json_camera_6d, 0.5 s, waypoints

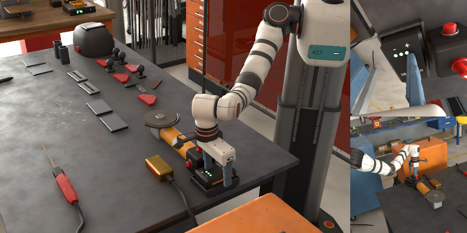R 102 148 1162, 10 83 54, -52 -42 74, 81. Camera 776, -2 -87 -50
{"arm": {"position": [0.102, 0.148, 1.162], "rotation": [-0.848, 0.360, -0.390, -0.520, -0.421, 0.743], "gripper": 0.081}}

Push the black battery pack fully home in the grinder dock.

{"arm": {"position": [0.056, 0.140, 1.171], "rotation": [-0.849, 0.365, -0.383, -0.518, -0.423, 0.744], "gripper": 0.081}}
